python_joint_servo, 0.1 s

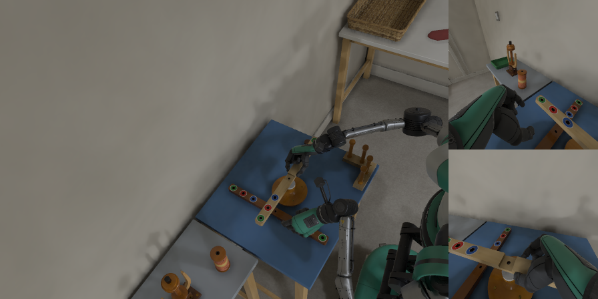R joints 52 45 -48 105 45 -55 72, 594 -100 113, 12 58 -81, 98 -19 1, 16, tips 15 24 124, 15 66 125, 7 45 63, -10 43 56, -22 41 51. L joints 54 35 -48 127 12 -111 119, 520 126 188, 50 -30 -81, -51 -86 0, 28, tips 15 -17 124, 15 -77 126, 6 -43 74, -10 -40 66, -22 -39 60. Torso joints 231. Base. Camera 314 674 1401, 36 -48 -80, -89 -43 -15
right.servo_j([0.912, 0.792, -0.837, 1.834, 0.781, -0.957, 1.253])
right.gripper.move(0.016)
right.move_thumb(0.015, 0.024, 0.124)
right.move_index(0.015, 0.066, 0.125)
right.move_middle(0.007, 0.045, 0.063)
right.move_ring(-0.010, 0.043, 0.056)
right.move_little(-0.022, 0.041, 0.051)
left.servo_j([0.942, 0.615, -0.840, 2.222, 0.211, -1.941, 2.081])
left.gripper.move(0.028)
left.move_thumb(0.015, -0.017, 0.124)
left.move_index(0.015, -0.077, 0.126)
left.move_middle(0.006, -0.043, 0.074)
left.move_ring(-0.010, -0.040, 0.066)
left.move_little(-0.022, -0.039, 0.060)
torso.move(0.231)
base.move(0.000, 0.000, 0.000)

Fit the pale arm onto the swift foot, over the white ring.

right.servo_j([0.893, 0.791, -0.841, 1.825, 0.768, -0.934, 1.252])
right.gripper.move(0.001)
right.move_thumb(0.016, 0.038, 0.121)
right.move_index(0.017, 0.053, 0.122)
right.move_ring(-0.010, 0.042, 0.056)
right.move_little(-0.021, 0.041, 0.052)
left.move_thumb(0.014, -0.017, 0.125)
left.move_index(0.015, -0.077, 0.125)
left.move_ring(-0.010, -0.040, 0.067)
left.move_little(-0.021, -0.039, 0.060)
